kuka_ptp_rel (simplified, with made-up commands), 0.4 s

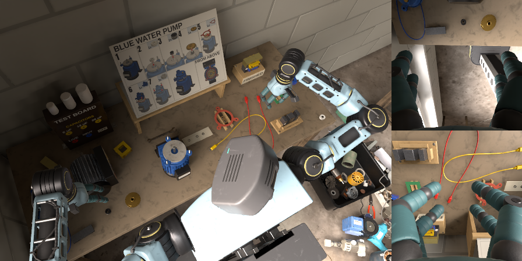R joints 123 93 -108 124 97 -103 -59, 353 -379 1039, 0 1 -100, 0 100 1, 39, tips 19 -28 131, 19 27 131, -19 27 131, -19 -27 131. L joints 37 128 -23 129 125 -86 108, 291 386 1104, 0 0 -100, 0 -100 0, 112, tips 19 66 131, 19 -66 131, -19 -66 131, -19 66 131. Torso joints 699. Base. Camera -33 219 2009, 38 -25 -89, -48 -87 4

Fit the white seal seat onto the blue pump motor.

R: PTP_REL {A1 2.67, A2 11.01, A3 -3.06, A4 -7.84, A5 -8.64, A6 -1.87, A7 -18.63}
R: GRIP(39.1)
L: PTP_REL {A1 -0.01, A2 -0.02, A3 -0.04, A4 0.03, A5 -0.04, A6 0.05, A7 0.02}
